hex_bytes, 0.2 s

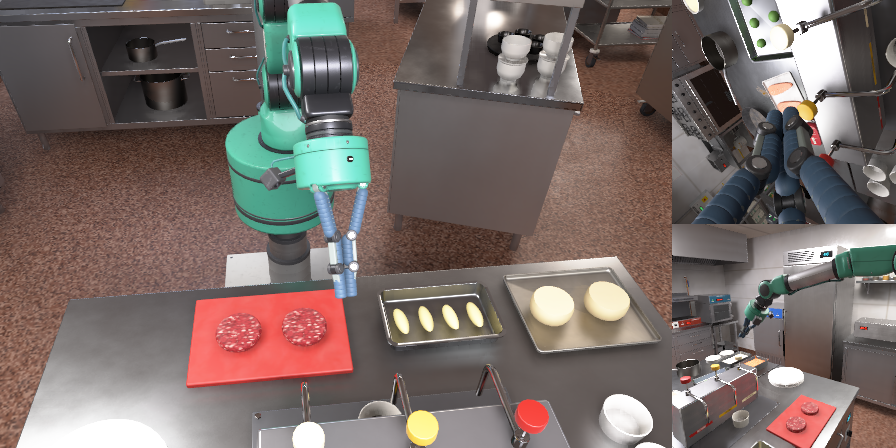R 13 522 471, 10 76 -64, -45 60 66, 2. Camera 1894, 0 65 76, 100 0 0

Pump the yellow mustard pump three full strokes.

6D26FA9C38457CA7B6FFF
